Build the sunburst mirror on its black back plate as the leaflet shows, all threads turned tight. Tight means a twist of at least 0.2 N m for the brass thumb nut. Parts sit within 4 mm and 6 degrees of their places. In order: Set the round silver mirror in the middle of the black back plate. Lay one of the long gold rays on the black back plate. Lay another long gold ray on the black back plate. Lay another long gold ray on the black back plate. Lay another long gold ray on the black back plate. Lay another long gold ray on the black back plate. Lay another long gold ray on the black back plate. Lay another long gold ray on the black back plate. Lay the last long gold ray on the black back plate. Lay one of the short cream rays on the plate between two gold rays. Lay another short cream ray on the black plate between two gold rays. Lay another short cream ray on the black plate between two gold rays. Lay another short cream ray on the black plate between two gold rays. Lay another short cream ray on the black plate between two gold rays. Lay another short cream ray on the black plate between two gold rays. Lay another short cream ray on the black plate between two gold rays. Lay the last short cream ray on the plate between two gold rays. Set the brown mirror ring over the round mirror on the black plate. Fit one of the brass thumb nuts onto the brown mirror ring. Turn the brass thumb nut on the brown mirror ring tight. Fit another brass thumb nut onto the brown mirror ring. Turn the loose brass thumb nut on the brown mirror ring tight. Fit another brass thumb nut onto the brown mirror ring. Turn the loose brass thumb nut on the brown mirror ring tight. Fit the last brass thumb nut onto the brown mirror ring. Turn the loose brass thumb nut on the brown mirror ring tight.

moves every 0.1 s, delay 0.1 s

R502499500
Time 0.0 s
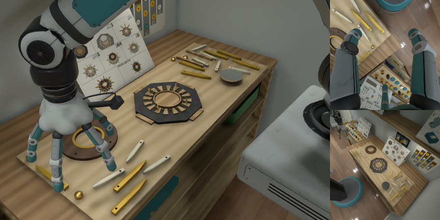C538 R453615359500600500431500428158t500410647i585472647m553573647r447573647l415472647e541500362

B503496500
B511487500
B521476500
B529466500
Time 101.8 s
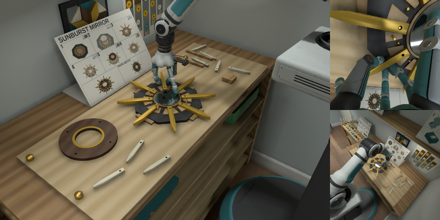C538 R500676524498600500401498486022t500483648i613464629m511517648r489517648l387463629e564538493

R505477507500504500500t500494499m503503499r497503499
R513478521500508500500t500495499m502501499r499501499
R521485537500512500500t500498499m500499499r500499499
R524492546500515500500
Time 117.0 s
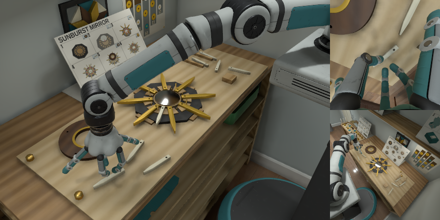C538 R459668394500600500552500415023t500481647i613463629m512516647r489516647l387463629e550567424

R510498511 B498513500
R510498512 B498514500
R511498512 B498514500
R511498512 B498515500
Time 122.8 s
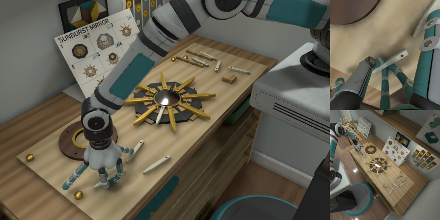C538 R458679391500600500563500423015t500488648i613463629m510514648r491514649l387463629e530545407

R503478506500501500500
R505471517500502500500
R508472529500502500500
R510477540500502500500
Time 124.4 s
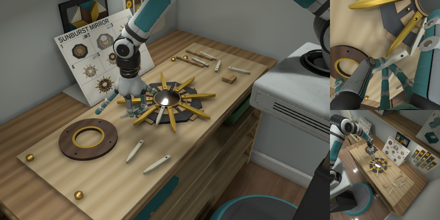C538 R473663457500600499554499416015t500488648i613463629m510514648r491514649l387463629e540524442

R511502543500502500500
R509505534500502500500
R506507523
R504505511
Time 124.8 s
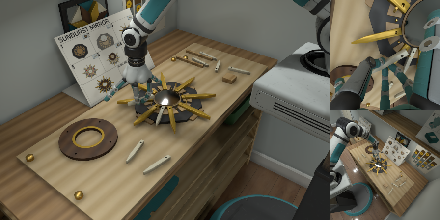C538 R477664475500600499551499414015t500488648i613463629m510514648r491514649l387463629e542526451

hold
hold
R501498500
R501500501
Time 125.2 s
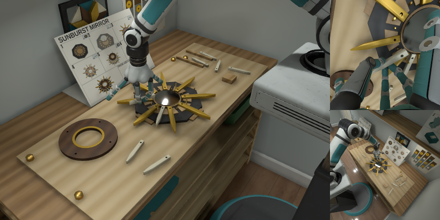C538 R478666478500600500551500414015t500488648i613463629m510514648r491514649l387463629e542527453

R501506500501501501500
R501512500
R501513500
R501512500
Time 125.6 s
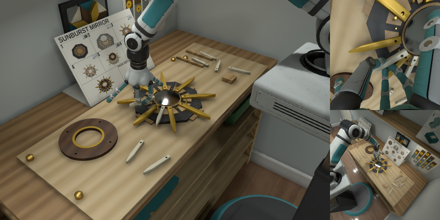C538 R478669478500600500550501414015t500488648i613463629m510514648r491514649l387463629e541529453

R501509500
R501506500
R501505500
R502504500
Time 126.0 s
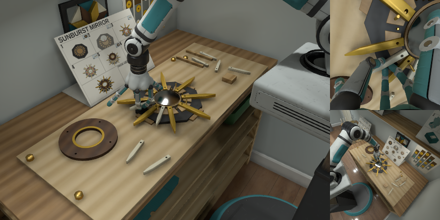C538 R478674478499600500550501414015t500488648i613463629m510514648r491514649l387463629e539532454

R502503500
R502502500
R501501500
hold
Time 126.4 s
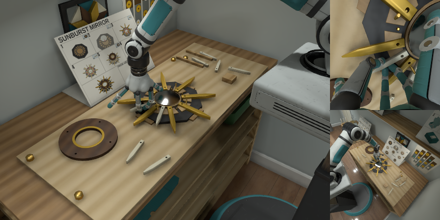C538 R478675478499600500550501414015t500488648i613463629m510514648r491514649l387463629e539534454

hold
Rt500505497m500498499r501498499
Rt500502499m500499500r500499500
Rt500499500m500501500r499500500
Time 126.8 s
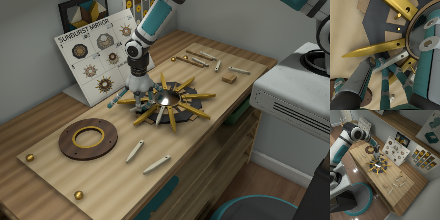C538 R478675478499600500550501414015t500489647i613463629m510515648r491514649l387463629e538534454

Rr499500500
Rt500499500m501501500r499501500
R501497500500499500500t500499500
R501489498500498500500t500497500m502502500r498503500
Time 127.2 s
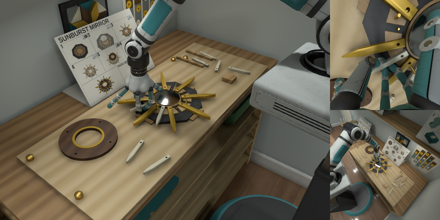C538 R478675478499600500551501414018t500487648i613463629m510516648r490515649l387463629e538534454

R501481493500497500500t500492499m504504499r497504499
R501482478500494500500t500494499m502502499r498501498
R500489463500489500500m501500499r500499498
R500495453500487500500m499498499
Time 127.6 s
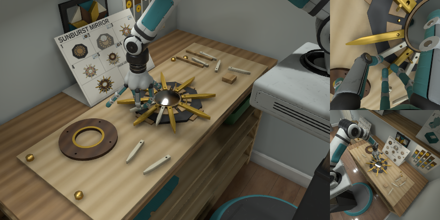C538 R477669472499600500557501418026t500480647i613463629m513518647r488517648l387463629e540529451

R500498451500486500500
R500499451499486500500t500501500
R500498451499486500500m499499500
R500499450500486500500
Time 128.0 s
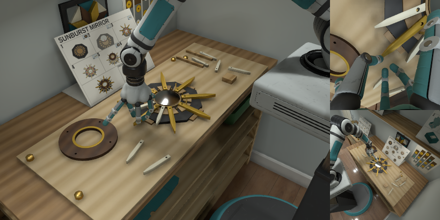C538 R477669450499600500573501432024t500481647i613463629m512517647r488516647l387463629e539525440

R500499451500487500500
R500500453499487500500
R500502456499487500500
R500506465500490500500
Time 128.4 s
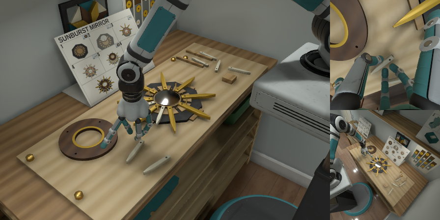C538 R476669431500600500584501446023t500481647i613463629m511516647r488516647l387463629e538524428

R500508476500493500500
R501505489499496500500
R501501497
hold
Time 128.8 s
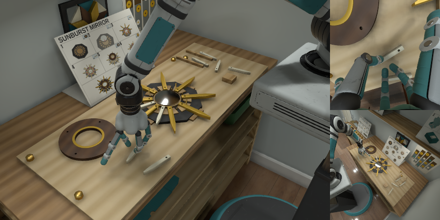C538 R476672420500600500590500457023t500481647i613463629m511516647r488516647l387463629e537527422

hold
R501507500
R502515500
R502515500
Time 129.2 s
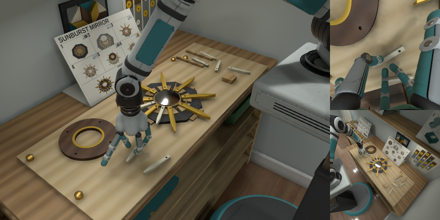C538 R476674420500600500590500457023t500481647i613463629m511516647r488516647l387463629e536528422

R501511500
hold
R501501501
hold
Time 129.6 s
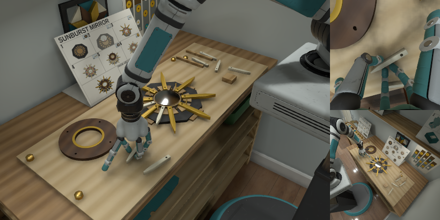C538 R476679420500600500590500457023t500481647i613463629m511516647r488516647l387463629e534532422

R501499500
Rt500504500m499498500r501498500
hold
Rt500504500r501498500
Rt500504499m499498500r501498500
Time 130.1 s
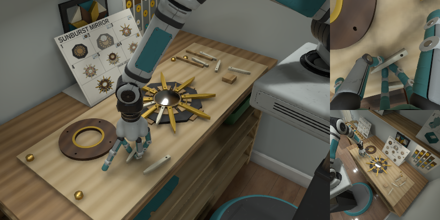C538 R476679420500600500590500457021t500483647i613463629m511515647r489516647l387463629e534532422

Rt500504499m499498500r501498500
Rt500504499m499498500r501498500
Rt500504499r502498500
Rm499498500
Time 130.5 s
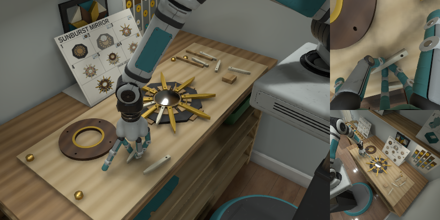C538 R476679420500600500590500457016t500487647i613463629m510514647r490514647l387463629e534532422

Rt500504499
R502499500r501498500
Rt500504499
Rt500504499
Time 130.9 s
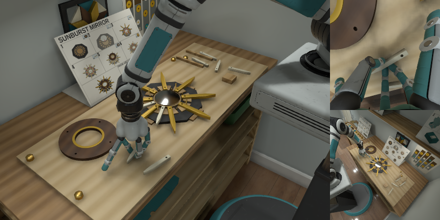C538 R476679420500600500590500457015t500488647i613463629m510514648r490514648l387463629e534532422

hold
R501498501500501501500
R501490504500505501500
R501480509500510500500
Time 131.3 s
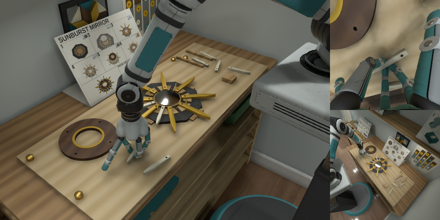C538 R476678420500600500590500457015t500488648i613463629m510514648r491514649l387463629e534531422

R501475522500516500500
R501477534500520500500
R501482543500521500500
R501487547500522499500
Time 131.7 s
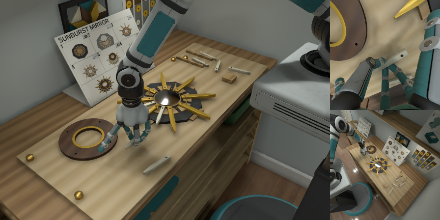C538 R476669429499600500578501437015t500488648i613463629m510514648r491514649l387463629e538525427

R500492549500523499500
R500494550501523500500
R501496550501522500500
R501498549500522500500
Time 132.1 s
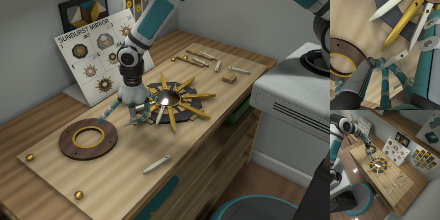C538 R475666451500600500552500414015t500488648i613463629m510514648r491514649l387463629e540524438

R500499549500523500500
R501499550501523500500
R501498550501522500500
R501499549500522500500
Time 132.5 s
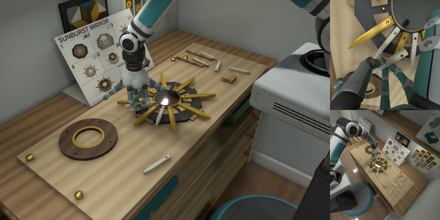C538 R475665473500600500519500402015t500488648i613463629m510514648r491514649l387463629e541527450

R500499547500522500500
R501499544501521501500
R501498537501517501500
R501499527500512500500
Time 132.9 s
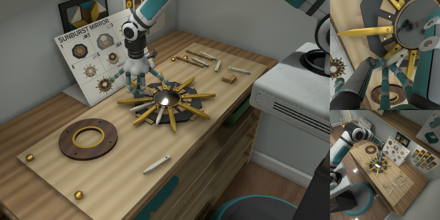C538 R475665494500600500486500401015t500488648i613463629m510514648r491514649l387463629e542533460

R500499514500506500500
R501499504
hold
hold
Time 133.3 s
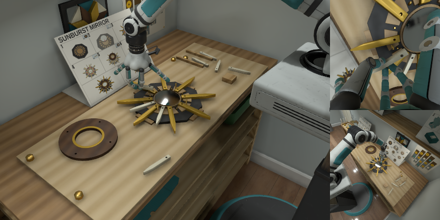C538 R475665501500600500475500403015t500488648i613463629m510514648r491514649l387463629e542535464

R501506501501500500500
R501513501
R501515500
R501512500
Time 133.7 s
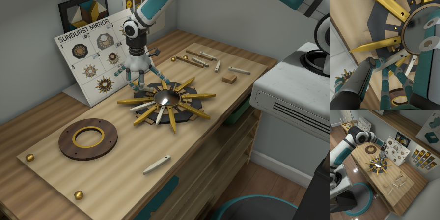C538 R475668501500600500475501403015t500488648i613463629m510514648r491514649l387463629e541537464

R501509500
R502506500
R502505500
R502504500
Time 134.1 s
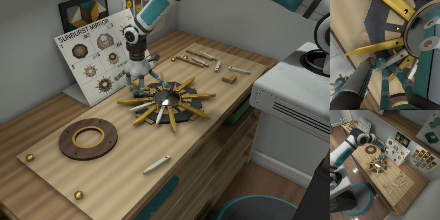C538 R475673501500600501475501403015t500488648i613463629m510514648r491514649l387463629e540541465

R502503500
R501502500
hold
R501500500
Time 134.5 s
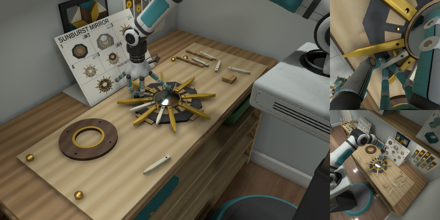C538 R475675501500600501475501403015t500489648i613463629m509514648r491514649l387463629e540542465

hold
hold
Rt500506497m500498499r501498499
Rt500502499m500499500r500499500
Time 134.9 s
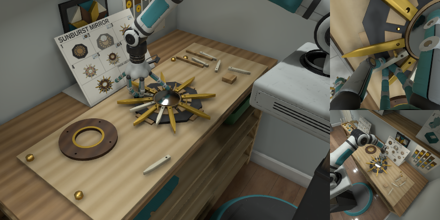C538 R475675501500600501475501403015t500489648i613463629m509514648r491514649l387463629e540542465

Rt500499500m500501500r499500500
Rr499500500
Rt500499500m501501500r499501500
R502496500t500499500
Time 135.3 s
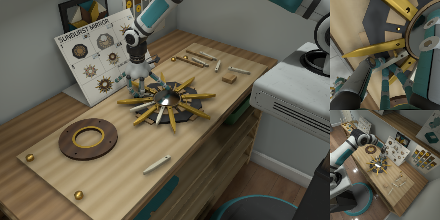C538 R475675501500600501475501403017t500488648i613463629m510515649r490515649l387463629e540542465

R502487498500499500500t500497500m502502500r498503500
R503478493500497500500t500492499m503504499r497504499
R506479477500492500500t500494499m502502499r498501498
R509485460500488500500m501500499r500499498
